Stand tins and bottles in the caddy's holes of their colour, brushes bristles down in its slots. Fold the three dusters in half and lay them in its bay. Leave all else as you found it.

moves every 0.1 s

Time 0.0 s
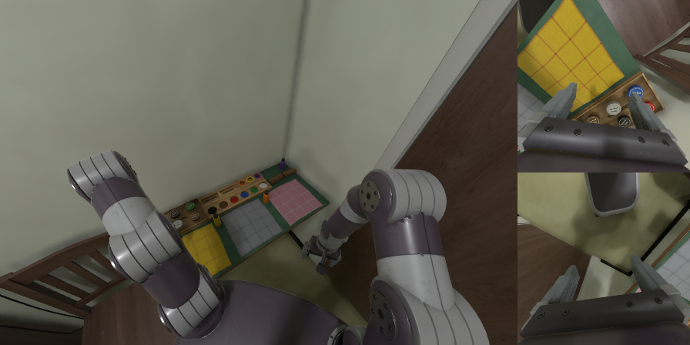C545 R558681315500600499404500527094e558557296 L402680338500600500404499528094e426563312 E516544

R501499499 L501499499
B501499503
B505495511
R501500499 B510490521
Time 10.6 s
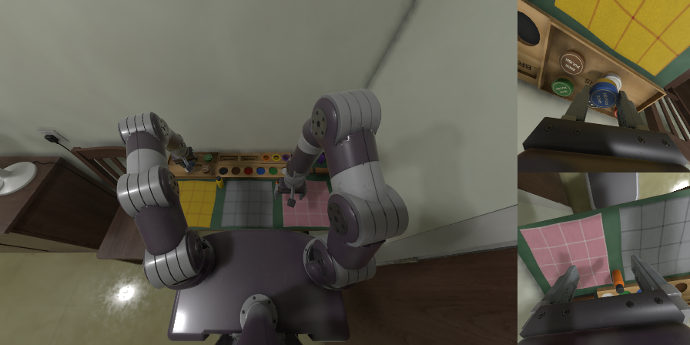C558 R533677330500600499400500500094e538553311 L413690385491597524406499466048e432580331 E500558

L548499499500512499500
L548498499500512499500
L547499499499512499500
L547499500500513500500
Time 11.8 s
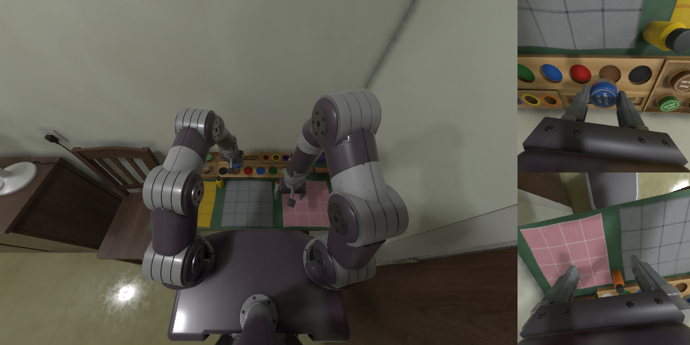C558 R533677330500600499400500500094e538553311 L475690385504597524402499520048e466578332 E500558

L546498500500509499500
L544499499500508499500
L541501499501506499500
L536503499501504499500
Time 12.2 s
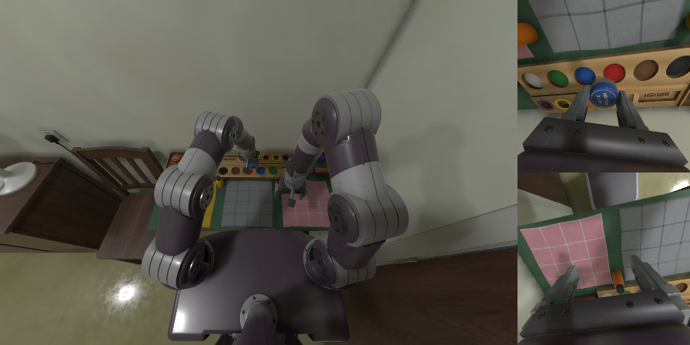C558 R533677330500600499400500500094e537553311 L495691385507597524405499532048e476580331 E500558

L528507500
L519512499500501500500
L510514499
L504512499
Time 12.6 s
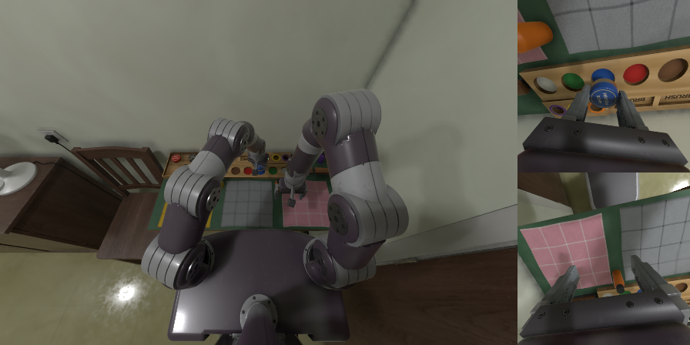C558 R533677330500600499400500500094e537553311 L504695385508597523406499534048e482586331 E500558

L501507499
L499503499
L499501499
hold
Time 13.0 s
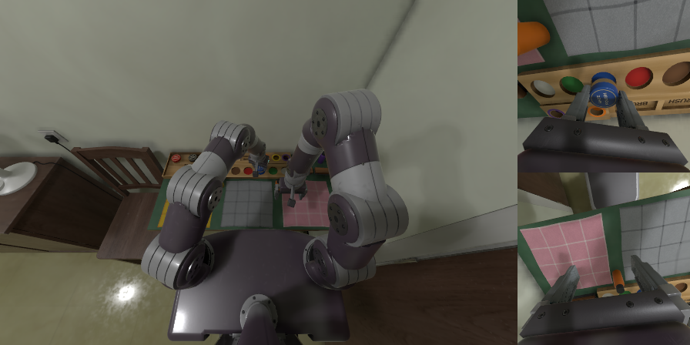C558 R533677329500600499400500500094e537553311 L504698385508597524406500534048e483588332 E500558

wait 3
L499499499
hold
L499499499
hold
hold
L500500499
L500501499
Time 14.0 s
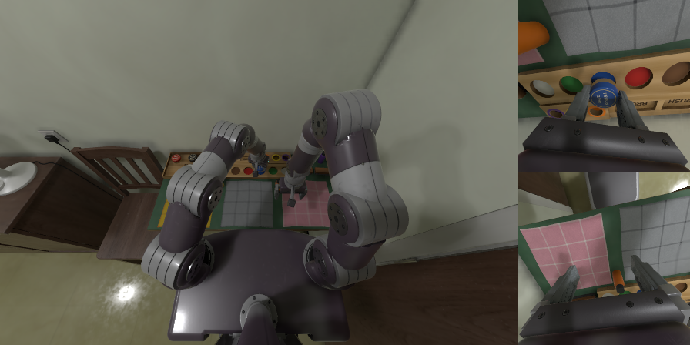C558 R533677330500600499400500500094e537553311 L504698385508597524406500534048e482588332 E500558

L500503498
L501505498
L501506498
L500507499
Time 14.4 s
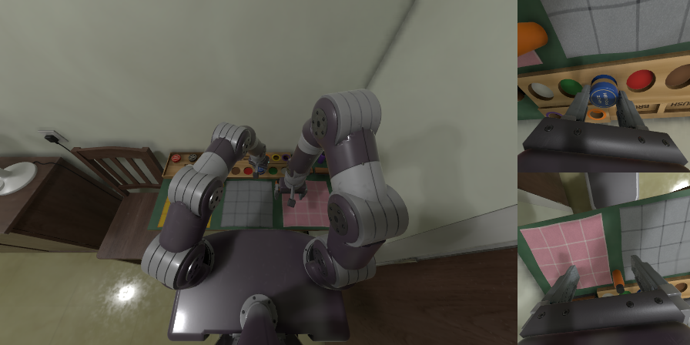C558 R533677330500600499400500500094e537553311 L505701385508597524406500534048e483590332 E500558

L499507499
L499506499
L500504499
L500502499
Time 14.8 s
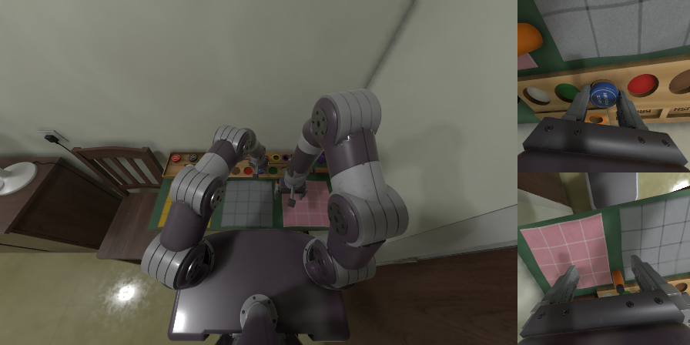C558 R533677329500600499400500500094e538553311 L505704385508597523406500534048e483593333 E500558

hold
hold
hold
L500500499
L500500499500500500510
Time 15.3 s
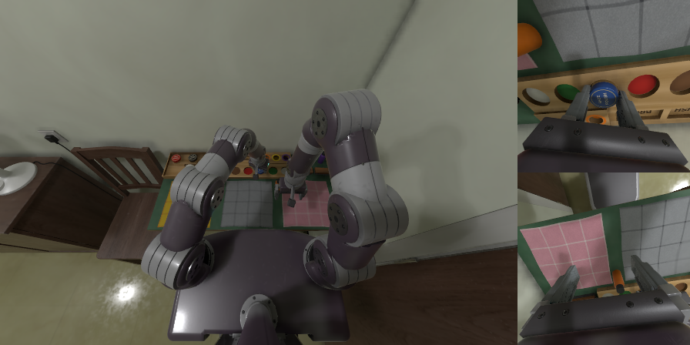C558 R533677330500600499400500500094e537553311 L505704385508597524406500534048e483593333 E500558

hold
hold
hold
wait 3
L499496499
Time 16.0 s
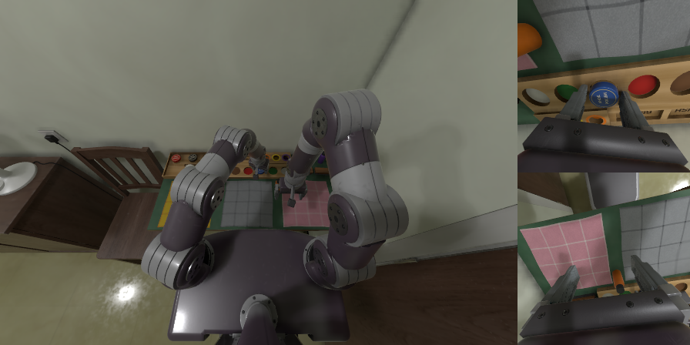C558 R533677330500600499400500500094e537553311 L505704385508597523406500534058e483593333 E500558

L499492499
L499487499
L498481499
L495477500
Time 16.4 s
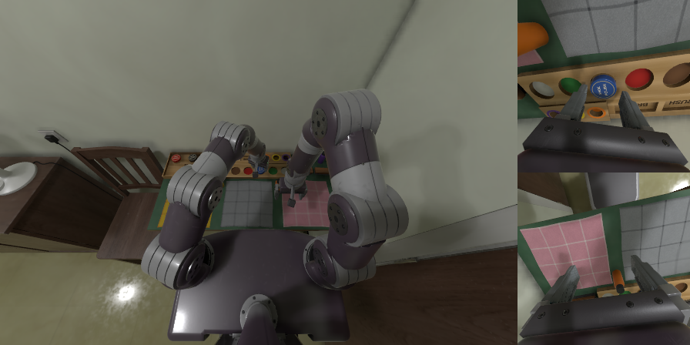C558 R533677329500600499400500500094e537553311 L504698385508597524406500534058e482589332 E500558

L485477501500498500500
L475479504500497500500
L465486506501495500500
L459495506501494500500
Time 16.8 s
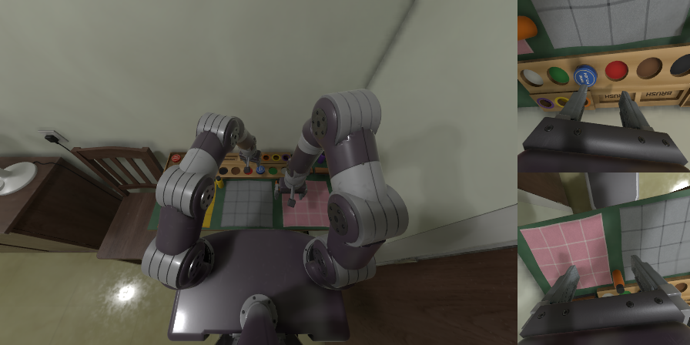C558 R533677330500600499400500500094e538553311 L492691387507597525404500528058e476581331 E500558

L455498506501493500500
L453498507502491500500
L453499507502490500500
L453499506501490501500
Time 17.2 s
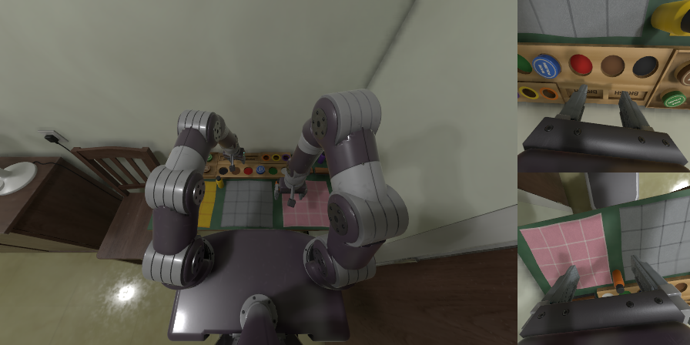C558 R533677330500600499400500500094e538553311 L471690390504596528401500515058e465580333 E500558

L453498507502490501500
L453498508502489501500
L453498507502489501500
L454499507502489501500
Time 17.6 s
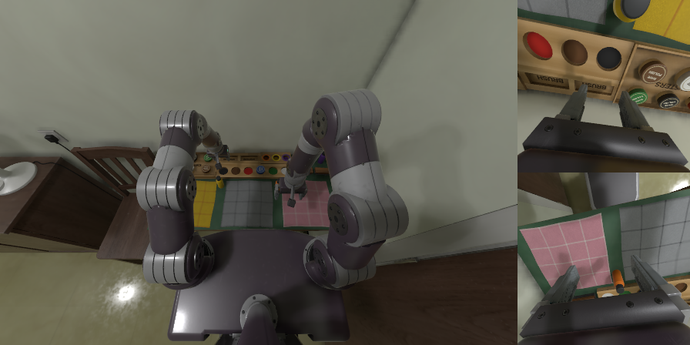C558 R533677330500600499400500500094e538553311 L450690394499595530400499499058e453580334 E500558

L454499507503488500500
L453498507503488500500
L453498507502489501500
L453498507502489501500
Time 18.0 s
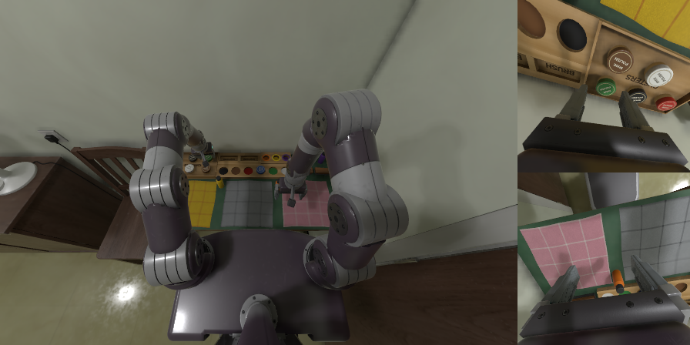C558 R533677330500600499400500500094e538553311 L432690397494594533401499484058e443582334 E500558

L453499506502489501500
L453498507502490501500
L454498507502491501500
L454498507502491500500
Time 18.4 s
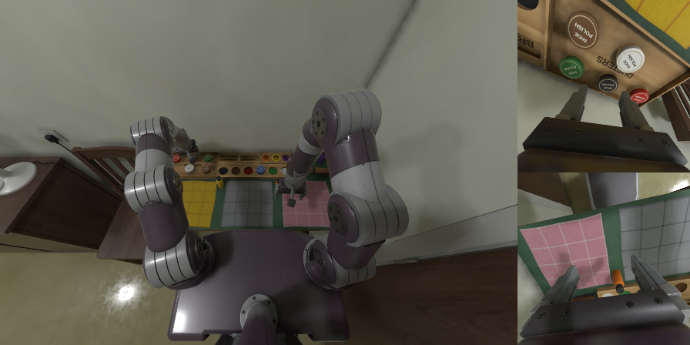C558 R533677329500600499400500500094e538553311 L409689401488593534406500467058e432587334 E500558

L456499506502492500500
L457499506502493501500
L460500505501495501500
L464502505501496501500
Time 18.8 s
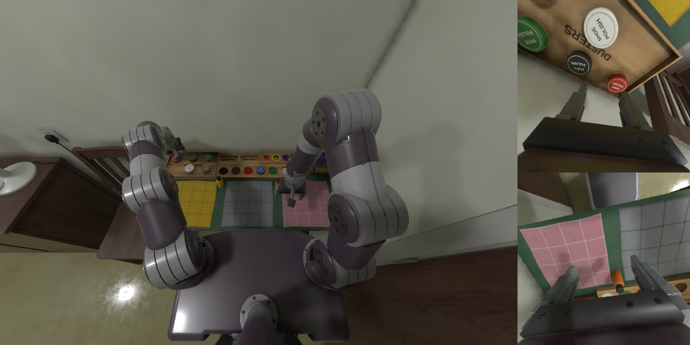C558 R533677329500600499400500500094e538553311 L392690403485593534409501459058e423594333 E500558

L473507504
L481512503
L490513501
L497512500
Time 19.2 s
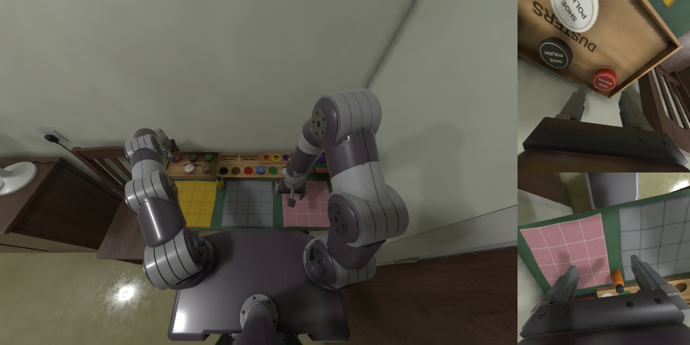C558 R533677329500600499400500500094e538553311 L382695405484593534410500457058e418603333 E500558

L500507499
L501503499
L502500499500500500500
hold
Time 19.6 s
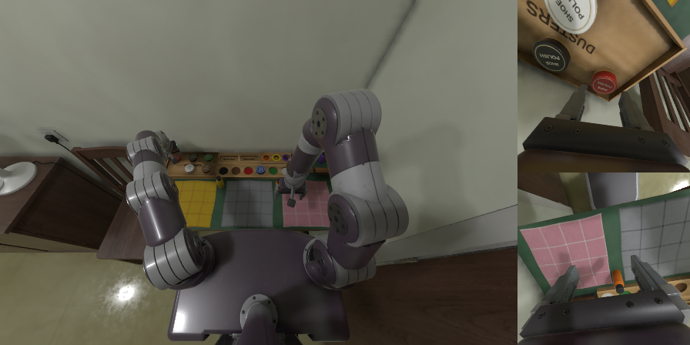C558 R533677329500600499400500500094e538553311 L382697405484593534410500457058e418606334 E500558

hold
L501499499
hold
L501501499
L502503499
L502506499
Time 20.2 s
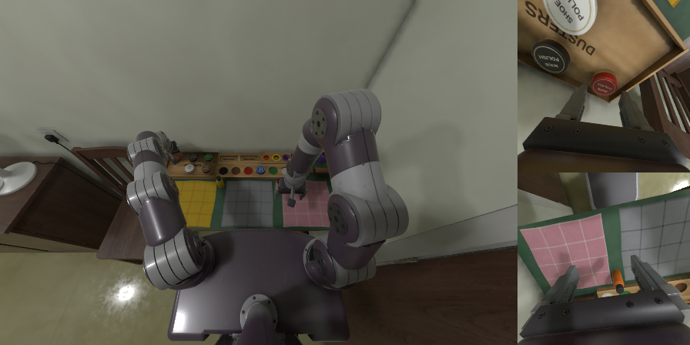C558 R533677329500600499400500500094e538553311 L382698405484593534410500457058e418607334 E500558

L502508499
L502509499500500501500
L502509499
L502506499
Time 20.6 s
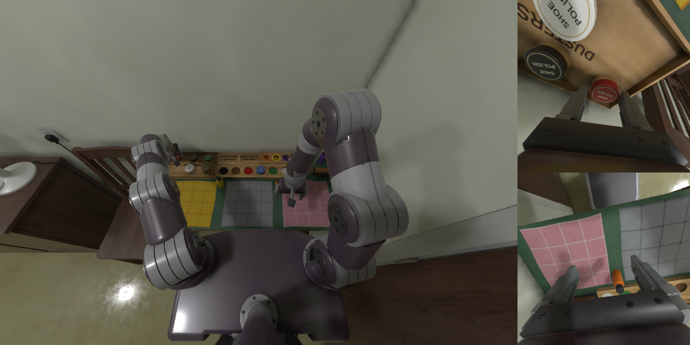C558 R533677329500600499400500500094e538553311 L383703405483593534410500457058e418610334 E500558

L501504499
hold
hold
L501499498500500500496
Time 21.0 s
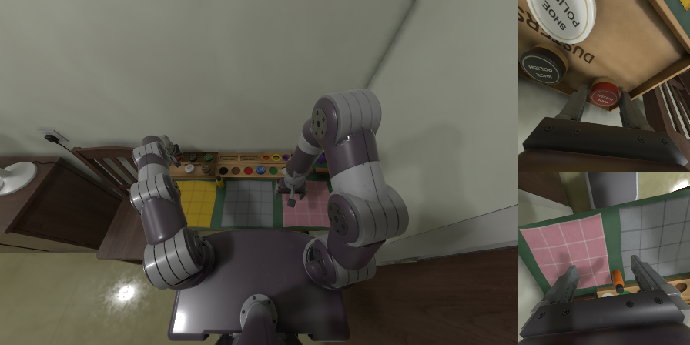C558 R533677329500600499400500500094e538553311 L383704405483593534410500457058e418612334 E500558

hold
L501499499500500500496
hold
L501498499500500500496
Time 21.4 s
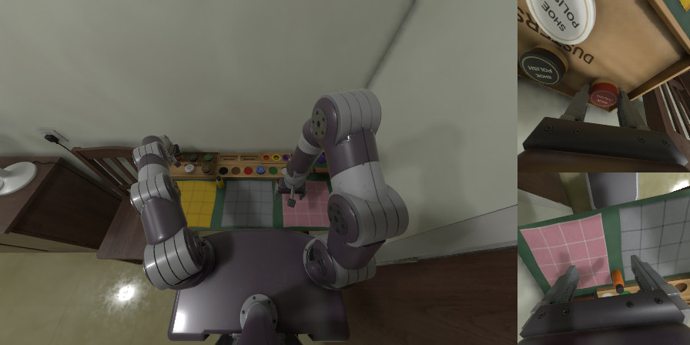C558 R533677329500600499400500500094e538553311 L383704405484593534410500457051e418612334 E500558

hold
L501498499500500500496
hold
L501499499500500500496
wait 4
L502498499
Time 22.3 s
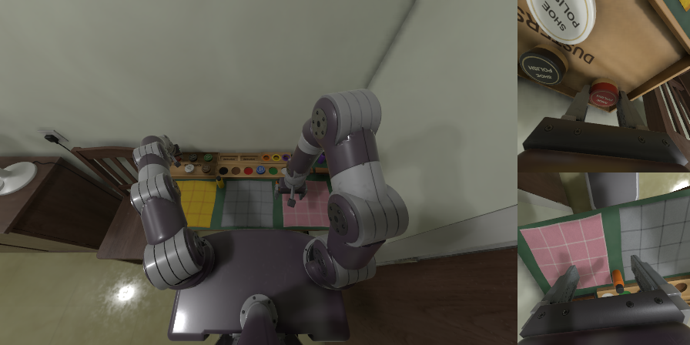C558 R533677329500600499400500500094e538553311 L383704405484593534410500457049e418612334 E500558

hold
hold
hold
L501497498
L501495498
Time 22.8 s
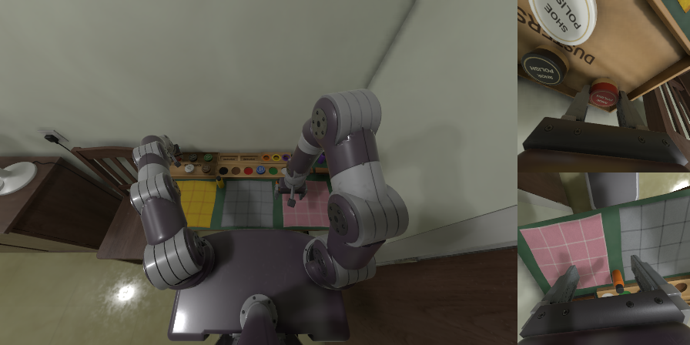C558 R533677329500600499400500500094e538553311 L383704405484593534410500457049e419612334 E500558

L501490499
L502484500
L504477499
L508473497500501500500
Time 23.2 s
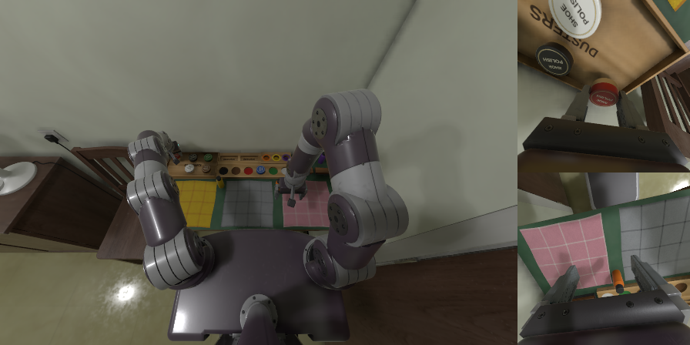C558 R533677329500600499400500500094e538553311 L384697405484593534409500457049e419605334 E500558

L520477495500503500500
L532484493500504500500
L540491492500505500500
L545496491500507500500
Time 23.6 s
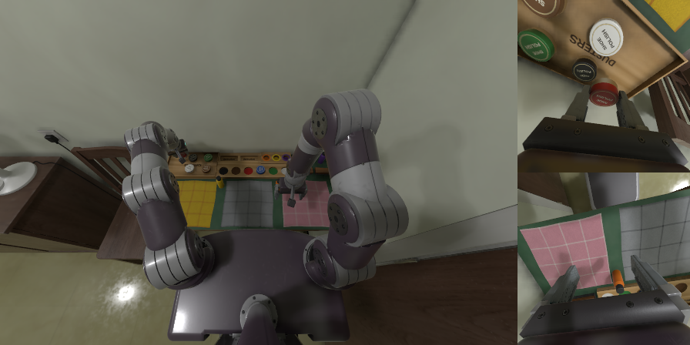C558 R533677329500600499400500500094e538553311 L399691402486592536407499464049e425593333 E500558

L547499490500509500500
L547499490500509499500
L546499491500509499500
L547499491499510500500
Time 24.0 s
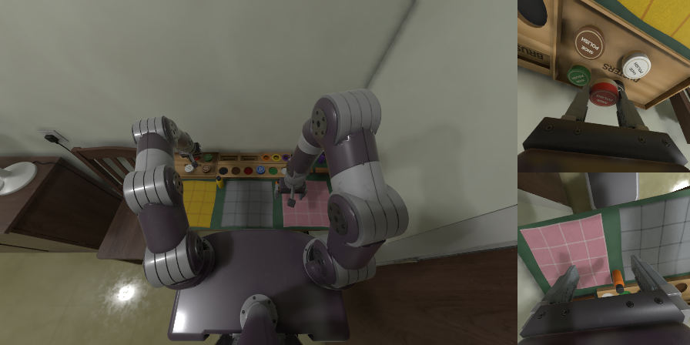C558 R533677329500600499400500500094e538553311 L416691399490592537403500475049e434586333 E500558

L548499490499511500500
L548499491500511499500
L547500491500511499500
L546500491500510500500
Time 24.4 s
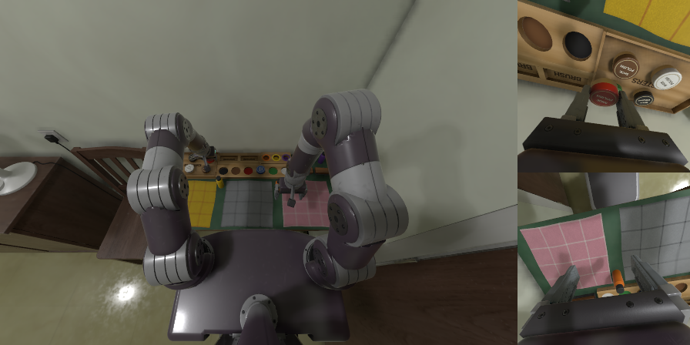C558 R533677329500600499400500500094e538553311 L439691394497592538400499493049e444582333 E500558

L547499491500510500500
L546499491500510500500
L547499491500510499500
L548499491500510499500
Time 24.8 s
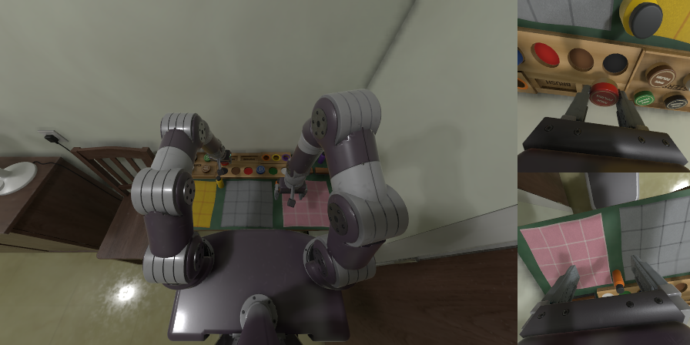C558 R533677329500600499400500500094e538553311 L459691390503592538400499508049e455580331 E500558

L547498491500509500500
L546499491500508500500
L544500492500506500500
L540501493500505500500
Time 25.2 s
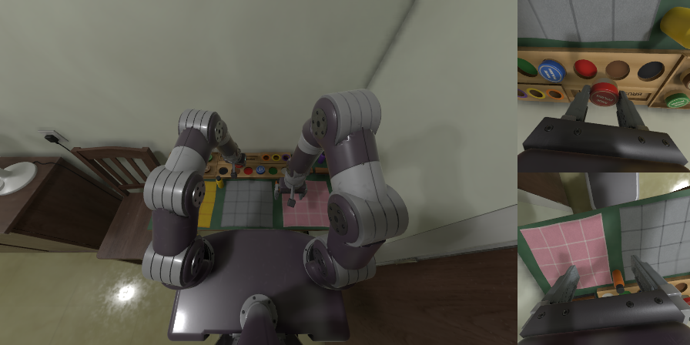C558 R533677330500600499400500500094e538553311 L478692386507592538402500519049e466578331 E500558

L533506494
L525511496
L515513498
L506512499
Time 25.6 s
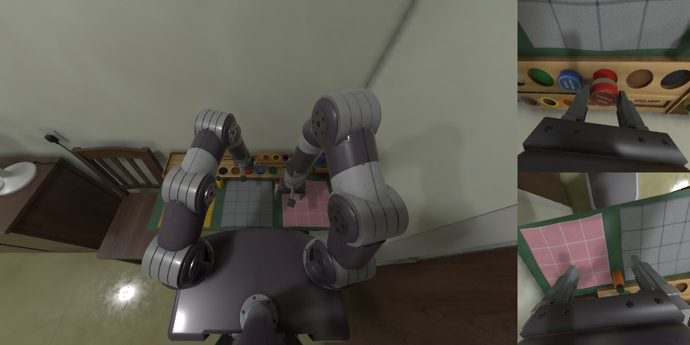C558 R533677329500600499400500500094e537553311 L487697385507592537402499520049e474581334 E500558

L502508499
L500504499
hold
hold
hold
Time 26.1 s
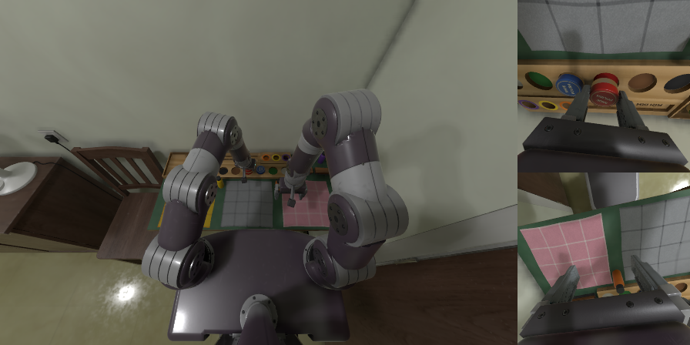C558 R533677330500600499400500500094e538553311 L488699385507592537402499520049e475583335 E500558

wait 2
L498499500
hold
L499499499
hold
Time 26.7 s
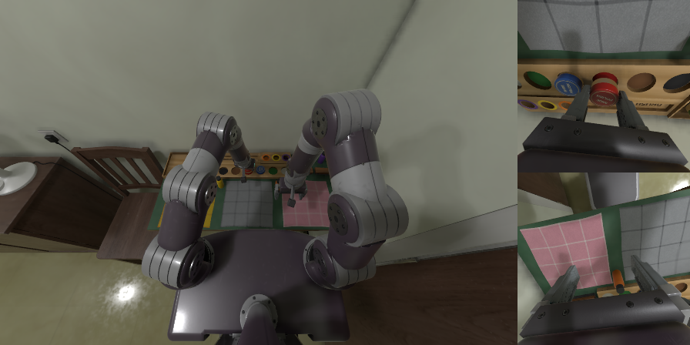C558 R533677330500600499400500500094e538553311 L487699385507592538402499520049e475583335 E500558

hold
L500500499
L500502499
L500503499
L500505499
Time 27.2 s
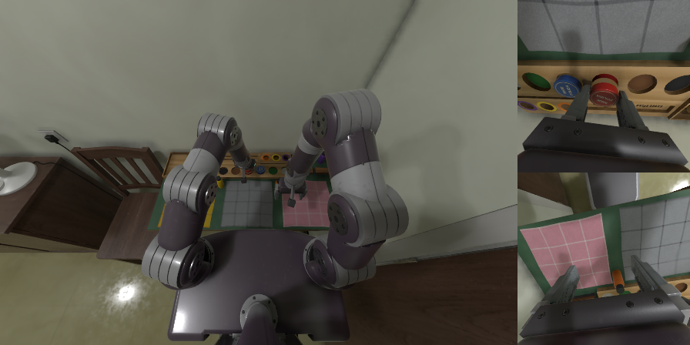C558 R533677330500600499400500500094e538553311 L488701385507592538402499520049e475584335 E500558

L500506499
L499505499
L499506499
L500505499
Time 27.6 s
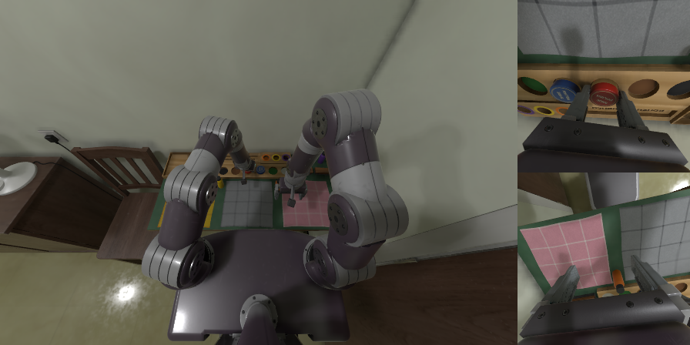C558 R533677330500600499400500500094e538553311 L487703385507592537402499520049e475587336 E500558

L500504499
L500502499
hold
hold
L500500498500500500510
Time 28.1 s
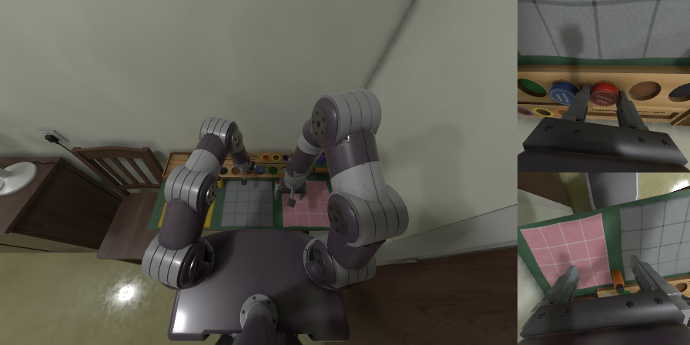C558 R533677330500600499400500500094e538553311 L488705385507592538402499520049e475588336 E500558

hold
hold
L499499500
hold
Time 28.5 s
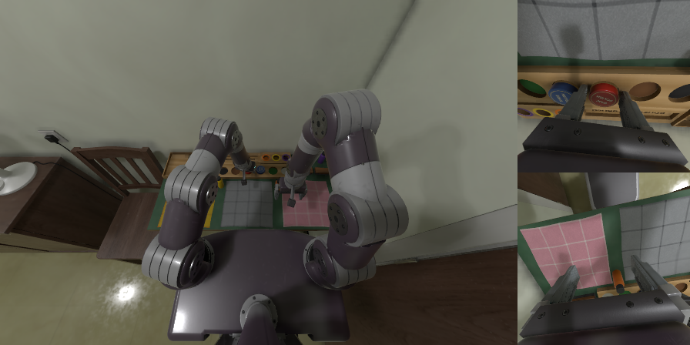C558 R533677330500600499400500500094e538553311 L487705385507592537402499520059e475589336 E500558

hold
L500499499
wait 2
L500497499
L500494499
L499488499
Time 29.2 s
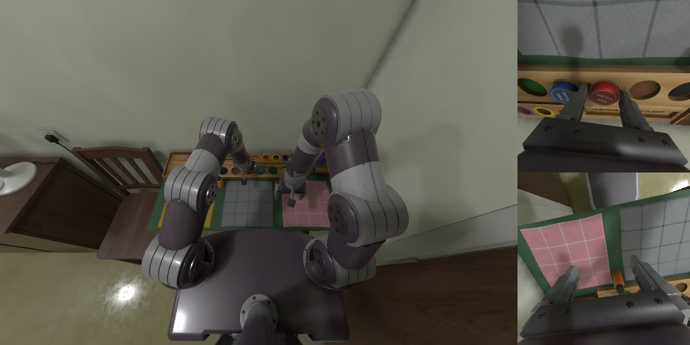C558 R533677330500600499400500500094e538553311 L488704385507592538402499520059e475588336 E500558

L498482499
L493475501500499500500
L485472503500498500500
L473479506499496500500
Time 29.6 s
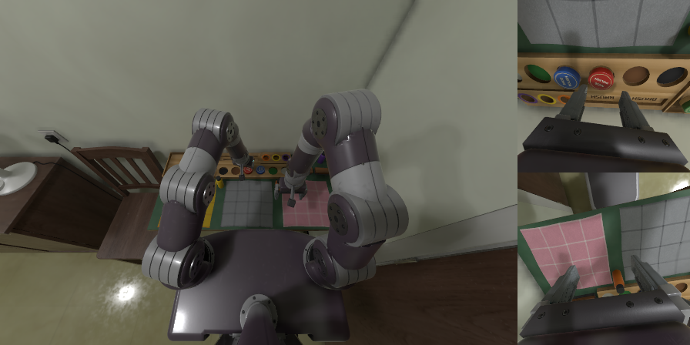C558 R533677330500600499400500500094e537553311 L484694386507592538402500519059e472579334 E500558

L461488509498494500500
L456495510498493500500
L455498510499493500500
L459499507499493500500
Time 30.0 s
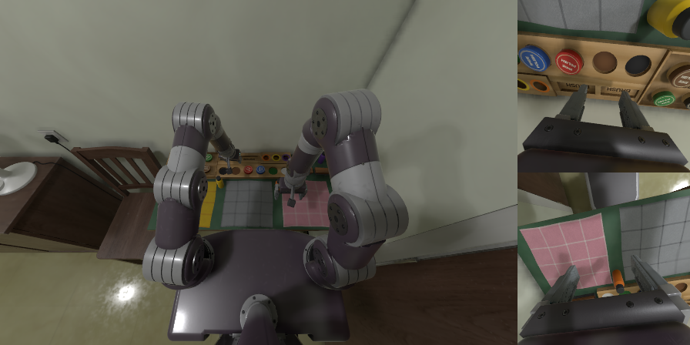C558 R533677330500600499400500500094e538553311 L466690391504593536400501510059e461576336 E500558

L462499507499492500500
L460499507498491501500
L457499508498491501500
L455499509498491501500
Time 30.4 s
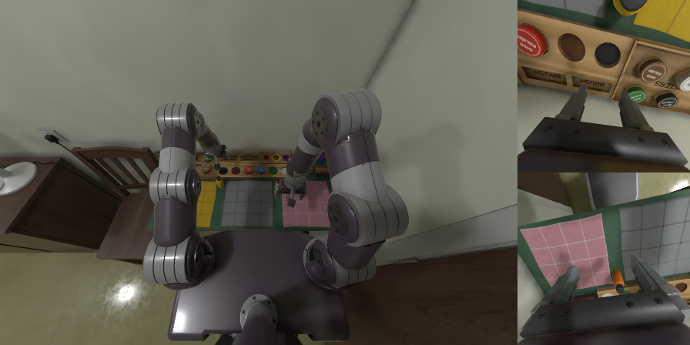C558 R533677330500600499400500500094e538553311 L451690395501594534400501499059e450578337 E500558

L455498510498491501500
L454498510499490501500
L454498510499491500500
L456498511499492500500
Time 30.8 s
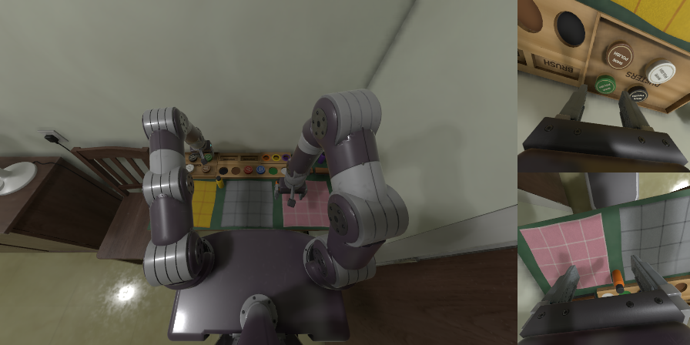C558 R533677329500600499400500500094e538553311 L428690400495595531401501483059e439582338 E500558

L456498511499493500500
L460501509499495501500
L465506508500497501500
L475511506500498501500
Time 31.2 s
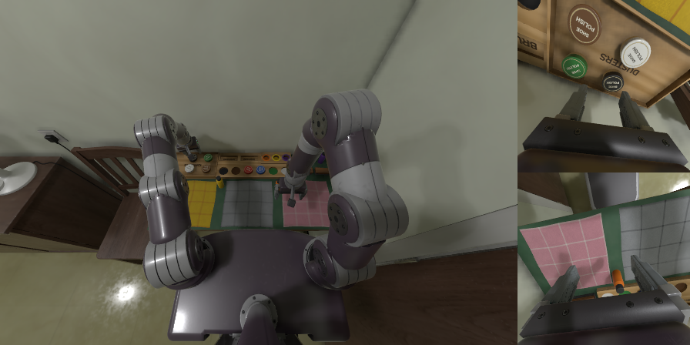C558 R533677329500600499400500500094e538553311 L410691405493596529403500475059e430591338 E500558

L487515503
L495514501
L499508500
L501503499
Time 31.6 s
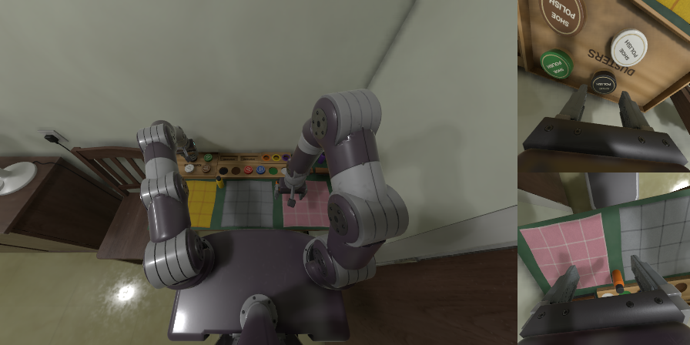C558 R533677329500600499400500500094e538553311 L406697406492596528403500474059e428598339 E500558

hold
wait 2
L501499499
hold
L502499499
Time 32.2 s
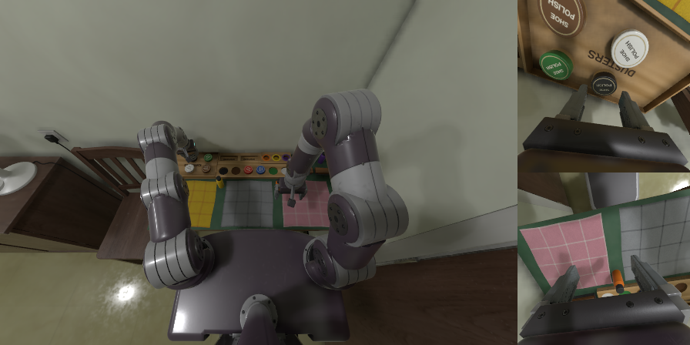C558 R533677329500600499400500500094e538553311 L406697406492596528403500474059e428598339 E500558

hold
hold
hold
L501501499
L502503499
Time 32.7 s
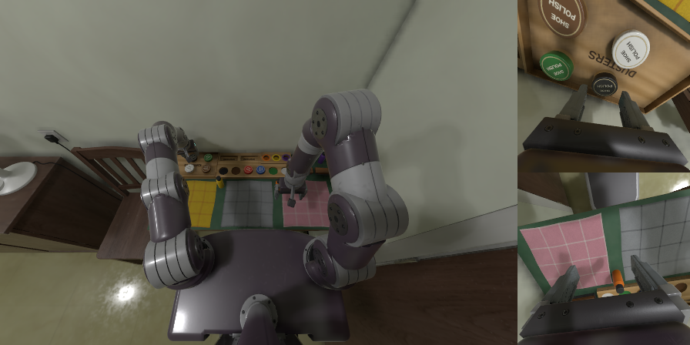C558 R533677329500600499400500500094e538553311 L407698406492596528403500474059e428598339 E500558

L502506498
L502508498501499500500
L501510499
L501510499
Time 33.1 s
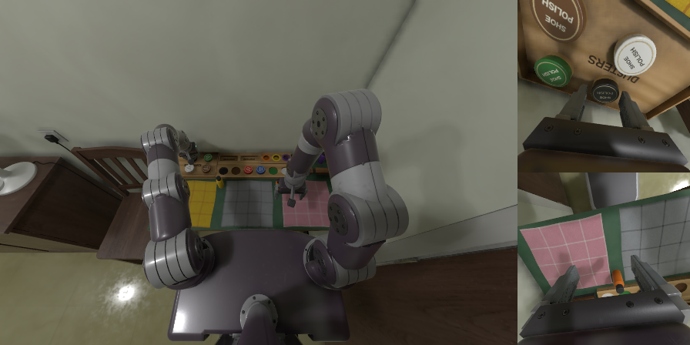C558 R533677329500600499400500500094e538553311 L407703406492595529404500473059e428601339 E500558

L501507499
L501504499
hold
hold
